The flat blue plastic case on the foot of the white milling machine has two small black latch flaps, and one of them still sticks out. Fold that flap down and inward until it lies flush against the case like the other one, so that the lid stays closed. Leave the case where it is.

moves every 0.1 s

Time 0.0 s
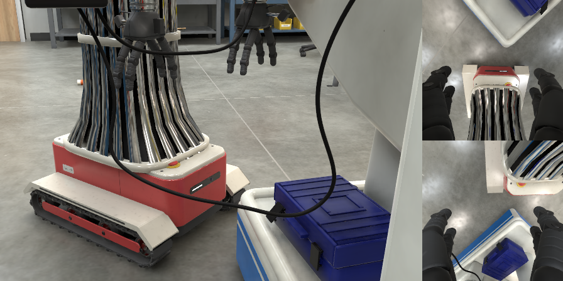C520 R464555504500600500558500581126t518426647i518574647m482574647r482426647e392468476 L527552530500600500442500419126t518574647i518426647m482426647r482574647e493485604

R500499500 L500499500
Rt500508503i500496502m500496502r500504502
Rt500537510i500481507m500481507r500519507
Rt500569507i500458510m500458510r500542510
Rt500590489i500447507m500447507r500553507
Rt500577476i500452502m500452502r500548502
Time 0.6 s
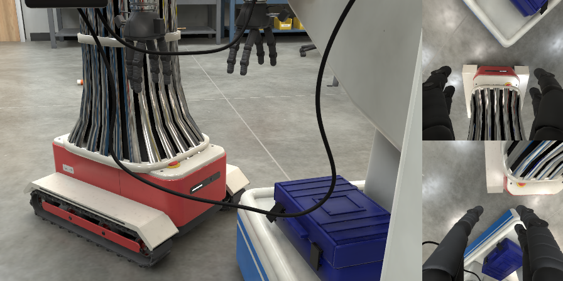C520 R464555504500600500558500581030t518493655i518539657m482539657r482461657e392468476 L527552530500600500442500419126t518574647i518426647m482426647r482574647e493485604

Rt500544479i500470499m500470499r500530499
Rt500520487i500490499m500493500r500507500
Rt499515489i500481498m500497499r500503499
Rt496505495i500476490m500495491r500505491
Rt488488502i500475473m500492475r500508475
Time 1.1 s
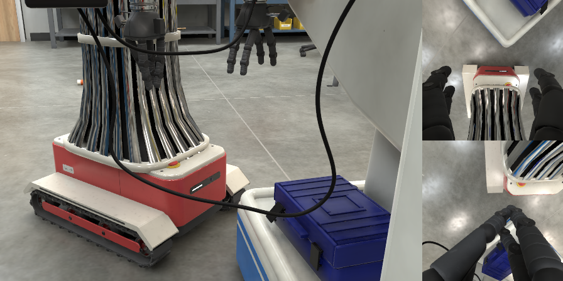C520 R464555504500600500558500581000t517521645i518529657m482510654r482490654e392468476 L527552530500600500442500419126t518574647i518426647m482426647r482574647e493485604

Rt484479501i500479457m500499459r500501459
Ri500486458m500503464r500497464
Rt495490500i500498472m500505475r500495475
Rt497494500i500505493m500502492r500498492
Rt498497500i500502497m500503497r500497497
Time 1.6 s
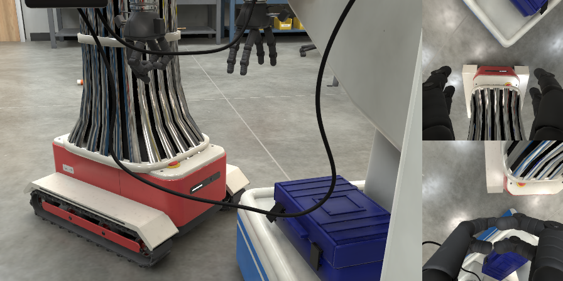C520 R464555504500600500558500581000t501501646i518512612m482510610r482490610e392468476 L527552530500600500442500419126t518574647i518426647m482426647r482574647e493485604

Ri500500497m500501498r500499498
R501498501t500499501
R505498502500499498500t500501501e500503504
R512496503500498496500t500499501e499507510
R520494504501496494500t500502500i500499499e499511516
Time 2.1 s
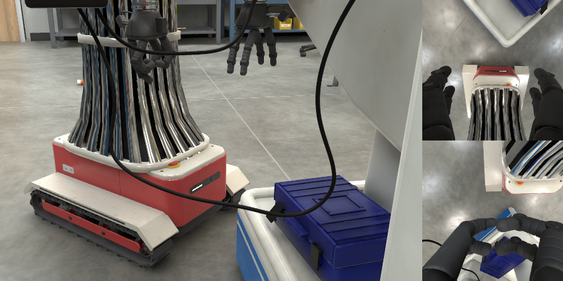C520 R467554504503600500557499582000t500499647i518512609m482511609r482489609e392470478 L527552530500600500442500419126t518574647i518426647m482426647r482574647e493485604

R525493504500495493500t500501500e500514522
R528492501499496492500e499515527
R527491498499496492500e497516532
R523491495498496492500e496516535
R517493491497497493500e494514537
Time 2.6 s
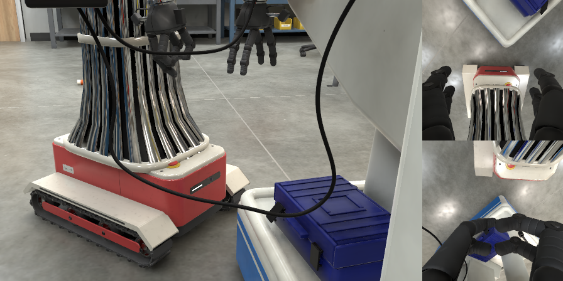C520 R480551504516599500550492586000t500500647i518511608m482511609r482489609e391477492 L527552530500600500442500419126t518574647i518426647m482426647r482574647e493485604

R511495488497499494500e494512537
R504497486497499496500e494509535
R498499486496500498500e495507530
R496499488e496505524
R495500492498500500500e497503518
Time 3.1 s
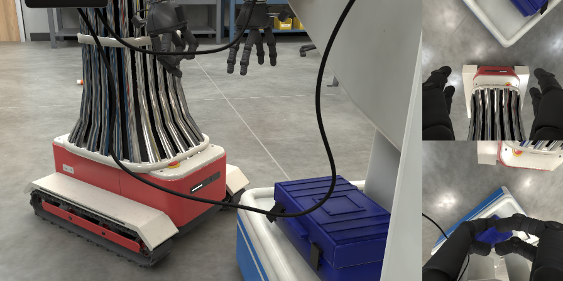C520 R482550497522598495548493587000t500500647i518511608m482511609r482489609e389482509 L527552530500600500442500419126t518574647i518426647m482426647r482574647e493485604

R497500495498500500500e498501511
hold
hold
hold
hold
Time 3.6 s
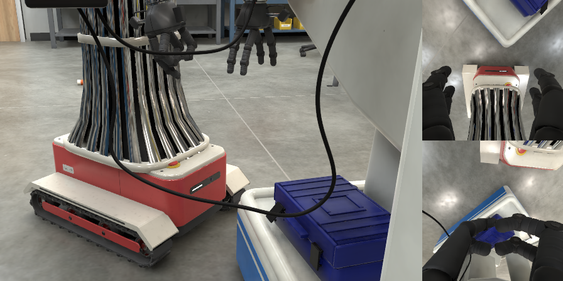C520 R482550495522597494548495588000t500500647i518511608m482511609r482489609e388482511 L527552530500600500442500419126t518574647i518426647m482426647r482574647e493485604

R499498501
R499497501
hold
hold
hold
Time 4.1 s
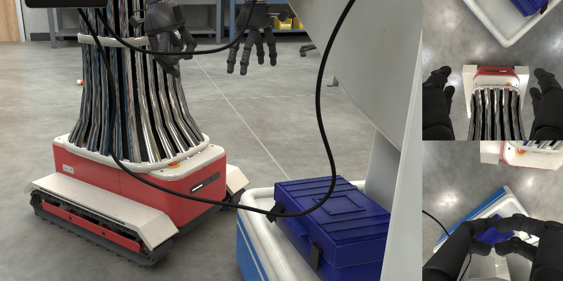C520 R482549496522597494548495588000t500500647i518511608m482511609r482489609e388482511 L527552530500600500442500419126t518574647i518426647m482426647r482574647e493485604

R500501500 L499500500
R500504500e500504493 L499504501e500506500
R499509500e499508488 L499509501e500511501
R499514500e499512487 L500514501e500517501
R500517501e500516488 L500517500e500520500
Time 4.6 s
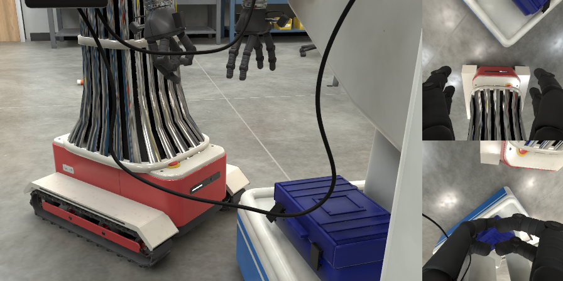C520 R481554496521597494548495588000t500500647i518511608m482511609r482489609e388485508 L527556530500600500442500419126t518574647i518426647m482426647r482574647e493489604

R499521501e500519489 L499522501e500523500
R499525500e501519490 L499525500e500523499
R499526500501500501500e502519491 L500526500500500500500e501522499
R500522500e502519492 L500523500e501522499
R500519500500500500500e500519493 L499520501e500522500
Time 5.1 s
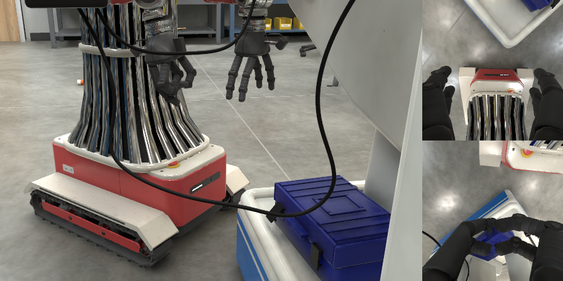C520 R481567496521598495548495587000t500500647i518511608m482511609r482489609e388495503 L527569530500600500442500419126t518574647i518426647m482426647r482574647e493501604

R499520501e499519494 L499520501e500523500
R499521501e500519494 L499521501e501523500
R500519500e500519495 L500519500500500500500e501522500
R500519500e501519495 L500519500e501522499
R500519500e501519495 L500519500e500522499
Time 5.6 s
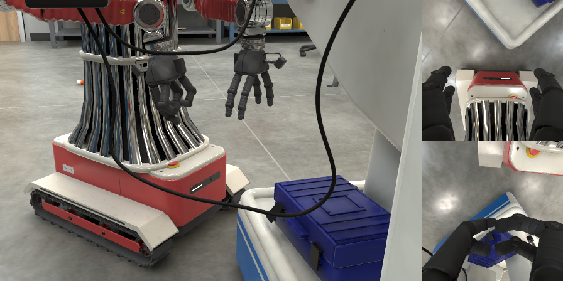C520 R481578496521598494548495588000t500500647i518511608m482511609r482489609e388505500 L526580531500600501442500419126t518574647i518426647m482426647r482574647e493513605

R499521500e501519494 L499521500e500522500
R500520500e501519495 L499520500500500500500e501522500
R500519500e501519495 L500518500e501522500
R500520501e501519495 L500520501e500522500
R499519501e501519495 L500520501e500522500
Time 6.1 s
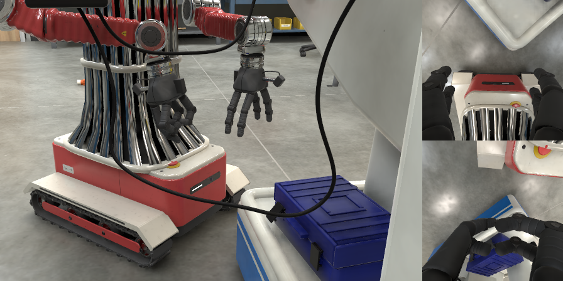C520 R481589496521598494548495588000t500500647i518511608m482511609r482489609e388515497 L526592531499600501442500419126t518574647i518426647m482426647r482574647e493525605

R499520500e501520495 L500520500e500523500
R500521500e501520495 L500520500e501523500
R500521500e502520495 L499521500e500523500
R500519500500500500500e501519495 L500519500e500522500
R500518500e501519495 L500518500e501522500
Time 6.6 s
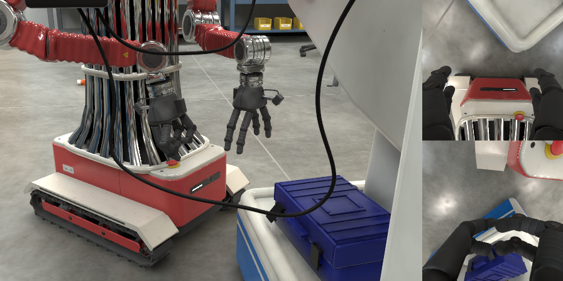C520 R481601496521598494548495588000t500500647i518511608m482511609r482489609e389525494 L526603531499600501442500419126t518574647i518426647m482426647r482574647e493537605

R500519500e501519495 L500519500e501522500
R500519500e501519495 L500519500e501522500
R500521500e501519494 L500520500e500522500
R500520500e502519494 L501520500e500522500
R501518500e501518493 L501518499e500522500
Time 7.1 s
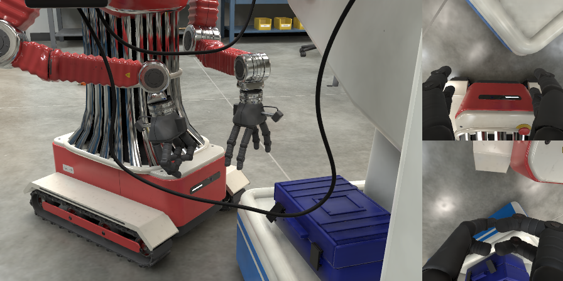C520 R481612496520598494548495588000t500500647i518511608m482511609r482489609e389535491 L526614531499600501442500419126t518574647i518426647m482426647r482574647e493548605

R501514499e501517493 L501514499e501522500
R501511499e500515492 L501510499e501520501
R501506499499500499500e501509493 L501506499e500513501
Re501503495 L501501499499500499500
hold
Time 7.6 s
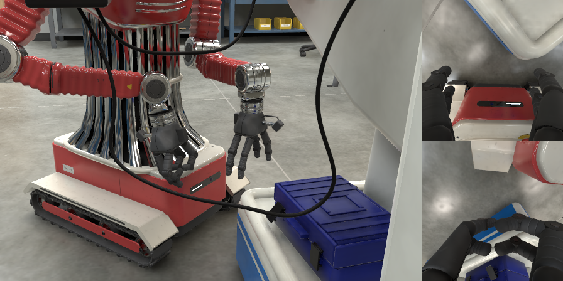C520 R482617496522597493548495588000t500500647i518511608m482511609r482489609e389541488 L527619530500600500442500419126t518574647i518426647m482426647r482574647e494556605

R500500500 L499500501500500500500
hold
hold
hold
R500500500
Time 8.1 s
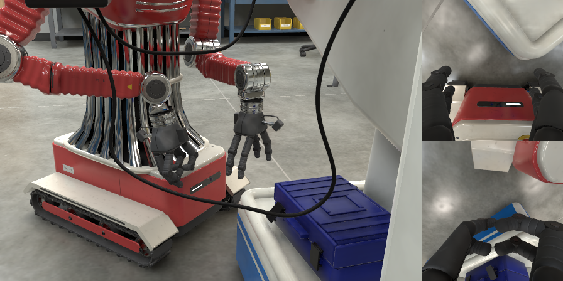C520 R482617496522597494548495588000t500500647i518511608m482511609r482489609e390541488 L527619530500600500442500419126t518574647i518426647m482426647r482574647e494556605

R504501499501498499500e501501501
R509501498502496497500e503502502
R515502497503494495500e504504504
R519503495503492494500e506505506
R523503493503491492500e508506506
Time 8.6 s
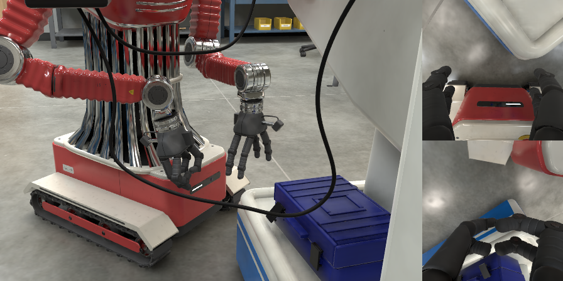C520 R488618494528596499540489591000t500500647i518511608m482511609r482489609e392543489 L527619530500600500442500419126t518574647i518426647m482426647r482574647e494556605

R527502490502490490500e509507507
R530501487502490488500e510508508
R533499483500491486500e510508509
R533497480499492484500e510507509
R531496477497493484500e511507509
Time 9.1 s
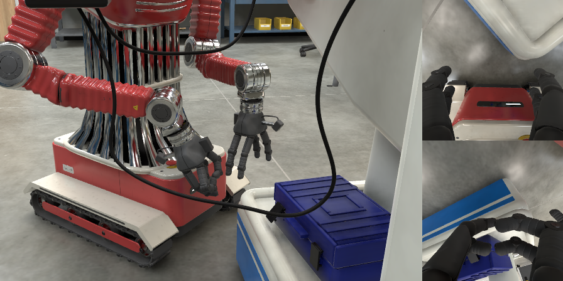C520 R504619487548588507521481596000t500500647i518511608m482511609r482489609e397547493 L527619530500600500442500419126t518574647i518426647m482426647r482574647e494556605

R530494473496494483500e511507509
R528493471494496483500e511507510
R523492469493498484500e510506509
R518492470492500486500e509506509
R515493472492501488500e509505508
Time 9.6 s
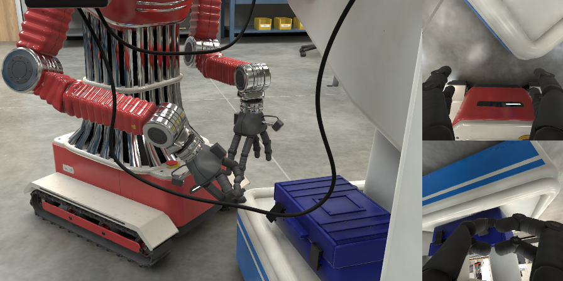C520 R518615471570571502510487599000t500500647i518511608m482511609r482489609e403550497 L527619530500600500442500419126t518574647i518426647m482426647r482574647e494556605

R511494475492502491500e508504507
R508495479494502493500e506503506
R504496485496502495500e504502504
R502497491497501497500e502501503
Re501501502
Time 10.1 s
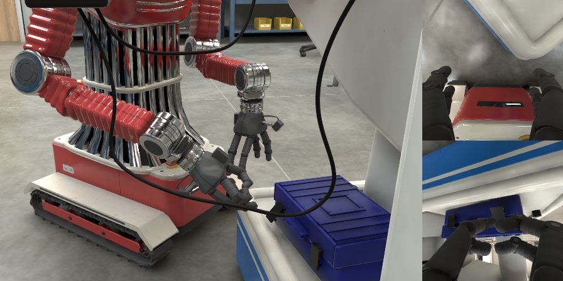C520 R522613461578562493512496599000t500500647i518511608m482511609r482489609e406551499 L527619530500600500442500419126t518574647i518426647m482426647r482574647e494556605

hold
hold
hold
L502488495496503497500t500497500i500503500m500503500r500497500
L506477488493506494500t500493500i500507500m500507500r500493500
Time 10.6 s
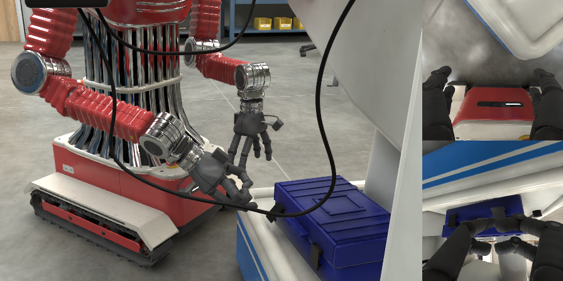C520 R522613461578562493512496599000t500500647i518511608m482511609r482489609e406552500 L527618529501600498441499419126t518573647i518427647m482427647r482573647e494556606

L510467480490509492500t500491500i500509500m500509500r500491500
L514463473489509491500t500490500i500510500m500510500r500490500
L517462467489509490500t500491500i500510500m500510500r500490500e515500493
L519467464489509491500t500493500i500511500m500511500r500489500e519500489
L520471462489510491500t500495500i500511500m500511500r500489500e520499487
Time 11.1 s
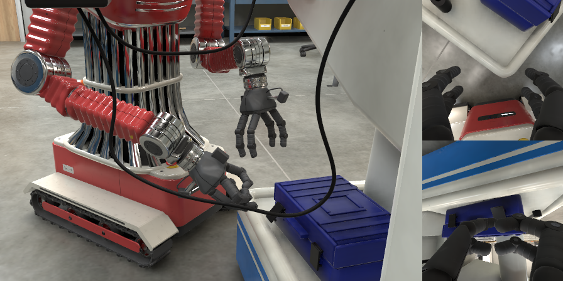C520 R522613461578562493512496599000t500500647i518511608m482511609r482489609e406551500 L535600514515596478428495431100t518558647i518442647m482442647r482558647e499556603

L521474459488510490500t500495500i500511500m500511500r500489500e519498485
L522479457488509490500t500494500i500510500m500510500r500490500e520497483
L523483456488509491500t500493500i500504500m500504500r500496500e521496482
L524487455489510491500t500492500i500504500m500504500r500496500e522495482
L524492455489510491500t500501500i500505500m500505500r500495500e522494483
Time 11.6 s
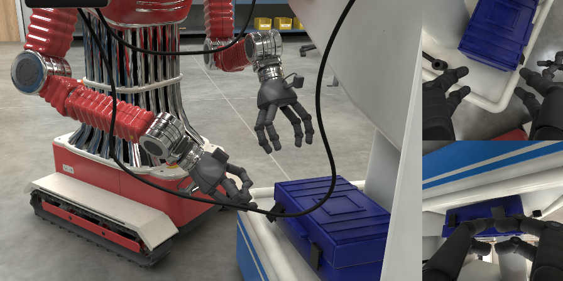C520 R522613461578562493512496599000t500500647i518511608m482511609r482489609e406551500 L547590490524586456416496445079t518549647i518454647m482454647r482546647e510554594

L524498454488509491500t500491500i500521498m500521498r500479498e522494483
L523504455488509491500t500500499i500500499m500500499r500500499e521493483
L521511461490508492500t500497500i500495500m500495500r500505500e518492484
L517516468492506494500t500498500i500492501m500492501r500508501e515491484
L512519477494504496500t500498500i500495500m500495500r500505500
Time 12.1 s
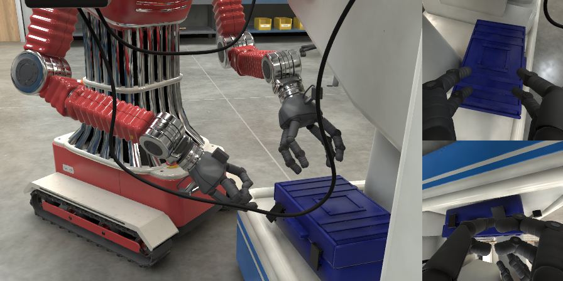C520 R522613461578562493512496599000t500500647i518511608m482511609r482489609e406551500 L558593468528573438409500459072t518545647i518458647m482458647r482542647e520550584

L508520485497502498500i500498500m500498500r500502500
L504517493
L501513498
L499511501
L499510501
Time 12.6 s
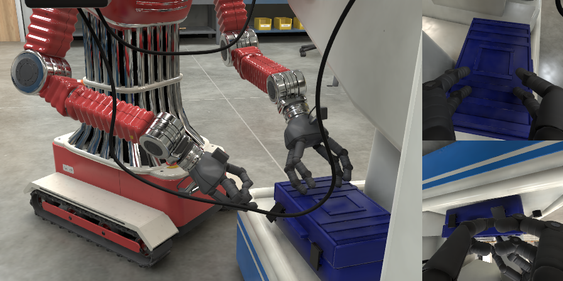C520 R522613461578562493512496599000t500500647i518511608m482511609r482489609e406551500 L560602464528571435408500461072t518544647i518456647m482456647r482544647e521548580

L500511501500500500500
L500513502
L500514503
Lm500501501
hold
hold
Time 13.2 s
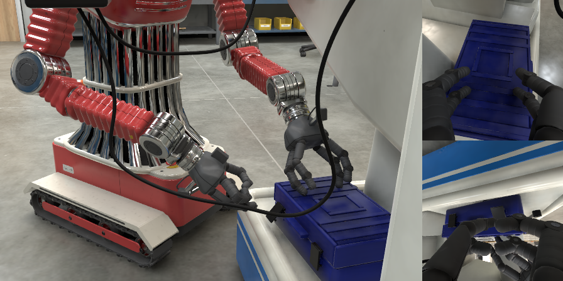C520 R522613461578562493512496599000t500500647i518511608m482511609r482489609e406551499 L560602463528570434408500461072t518544647i518456647m482455646r482544646e521548579

R508504500 Lm500502502r500500502
R516509501
R519512502
R518513503 Lr500501502
R514513504
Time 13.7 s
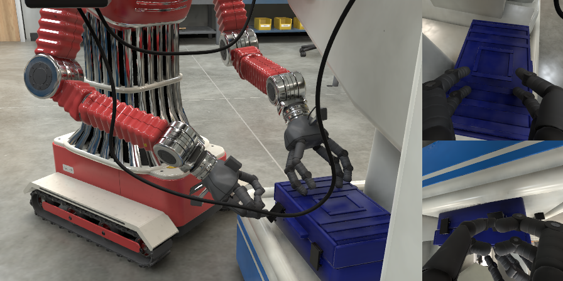C520 R530619462578562493512496599000t500500647i518511608m482511609r482489609e413553499 L560602463528570434408500461072t518544647i518456647m482455647r482544647e521548580

R510512503 Lm500502501
R508510502 Lr500501501
R508508502
R509505502 Lm500503501
R509503503
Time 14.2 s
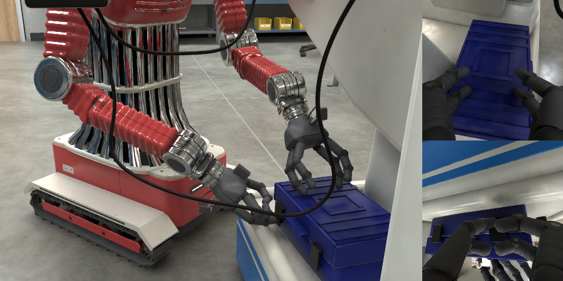C520 R533623463578562493512497599000t500500646i518511608m482511609r482489609e419554498 L560602463528570434408500461072t518544647i518456647m482455647r482544647e521548580

R508501503
R510500504
R508500502
hold
Rt501500501 Lr500502501
Lm500504501
R506499502 L499513504t500502500i500498500m500502501r500504501
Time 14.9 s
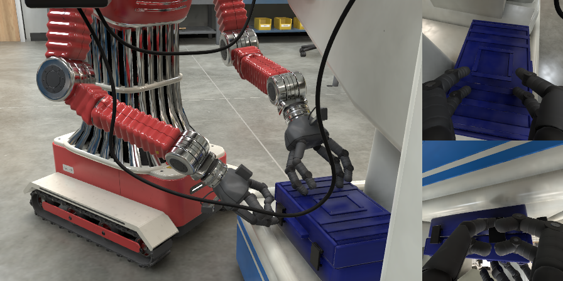C520 R534623463578563493512497599000t500500646i518511608m482511609r482489609e420554499 L560602463528570434408500461072t518544647i518456647m482455647r482544647e521548580

R501498502 L498507504t500505500i500495500m500498501r500508501
R494495501 L497499506t500509500i500491500m500493501r500513500
R483491500500500500500t500500501e483498505 L494488512t500511500i500489500m500488500r500519499
R473487501 L492477519t500511500i500489500m500483499r500520498
R467483506t499500500 L488472526t500511500i500489500m500486499r500511499e495510530
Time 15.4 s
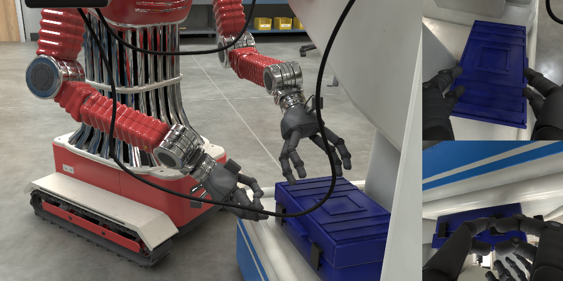C520 R527619464578562493512497599000t501500648i518511608m482511609r482489609e413554500 L558596469528571435408500461099t518558647i518443647m482441647r482564646e519551584

R466481510 L485476534t500511500i500489500m500489499r500506500
R466479514t500500499 L483480539t500509500i500488499m500491499r500505500
R468479517e465489517 L482485539t500510500i500489500m500490500r500508501
R471481518e469489519 L482489538t500505501i500492500
R474483518e473489517 L483492535t500505500
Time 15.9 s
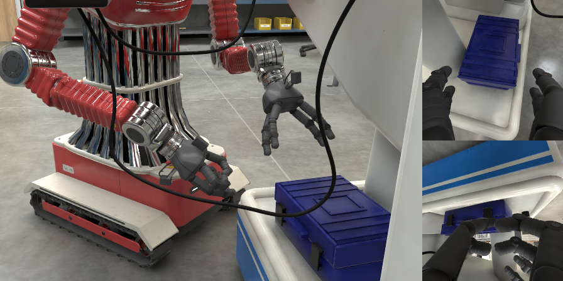C520 R510609472578563493512497599000t500500647i518511608m482511609r482489609e395548509 L549587489528570435408500461126t518572647i518426647m482426647r482575647e514556604

R481486513 L488494527
R486490511 L491497520r500499500
R493494506 L495498510
L498499504
hold
hold
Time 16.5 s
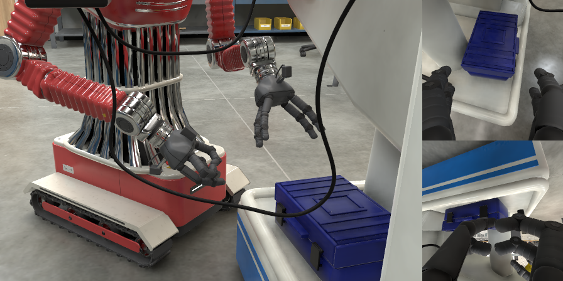C520 R505606476578562493512497599000t500500647i518511608m482511609r482489609e388545513 L547586496528571435408500461126t518575647i518426647m482426647r482574647e511557613

hold
hold
hold
L499498500
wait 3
Rt501496502i500501505m500501504r500499504 L500499500
Rt505479507i500509522m500510521r500490521
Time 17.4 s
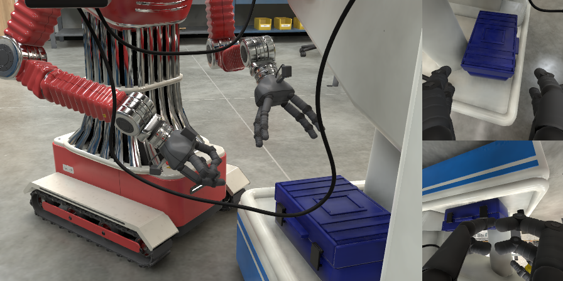C520 R505606476578562493512497599000t501497648i518512611m482511611r482489611e388545513 L546586496528571435408500461126t518575647i518426647m482426647r482574647e511557613

Rt510455507i500533537m500534537r500466537
Rt514439500i500550533m500550533r500450533
Rt511450494i500552516m500552516r500448516
Rt506469492
Rt504487495i500515498m500516498r500484498
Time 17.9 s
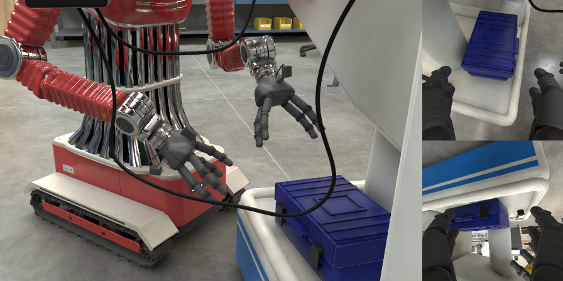C520 R505606476578562493512497599126t516429648i518571648m482571647r482429647e388545512 L547586496528571435408500461126t518575647i518426647m482426647r482574647e511557613

hold
hold
hold
hold
hold
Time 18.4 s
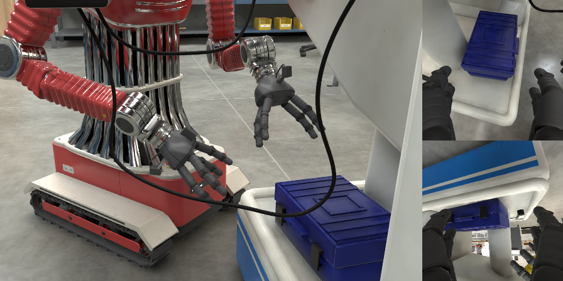C520 R505606476578562493512497599126t518426646i518573647m482574647r482426647e388545513 L547586496528571435408500461126t518575647i518426647m482426647r482574647e511557613

hold
hold
hold
hold
hold
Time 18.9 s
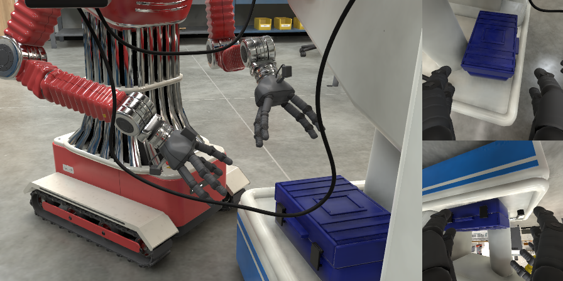C520 R505606476578562493512497599126t518426646i518573647m482574647r482426647e388545513 L547586496528571435408500461126t518575647i518426647m482426647r482574647e511557613

done
